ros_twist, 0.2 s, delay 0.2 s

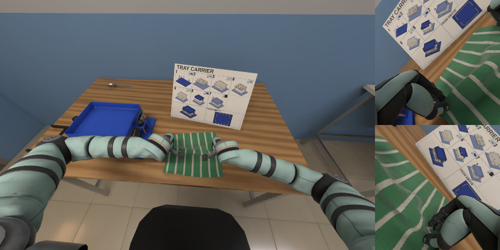R 445 -102 12, 3 0 -100, 100 4 3, 12, tips 12 14 104, 18 39 104, 4 39 105. L 427 109 49, 2 0 -100, -100 1 -2, 0, tips 13 -25 104, 17 -37 104, 6 -37 105. Base. Head 4 44. Camera 138 6 582, 62 5 -78, 7 -100 -1

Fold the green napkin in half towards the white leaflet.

right_twist: {linear: {x: 0.000, y: 0.000, z: 0.000}, angular: {x: 0.00, y: 0.00, z: 0.00}}
right_gripper: {position: 0.000}
right_thumb: {thumb_x: 0.000, thumb_y: 0.000, thumb_z: 0.000}
right_index: {index_x: 0.002, index_y: -0.005, index_z: 0.000}
right_middle: {middle_x: 0.000, middle_y: 0.000, middle_z: 0.000}
left_twist: {linear: {x: 0.000, y: 0.000, z: 0.000}, angular: {x: 0.00, y: 0.00, z: 0.00}}
left_gripper: {position: 0.000}
left_thumb: {thumb_x: 0.000, thumb_y: 0.000, thumb_z: 0.000}
left_index: {index_x: 0.000, index_y: 0.000, index_z: 0.000}
left_middle: {middle_x: 0.000, middle_y: 0.000, middle_z: 0.000}
cmd_vel: {linear: {x: 0.000, y: 0.000}, angular: {z: 0.00}}
head: {pan: 0.00, tilt: 0.00}
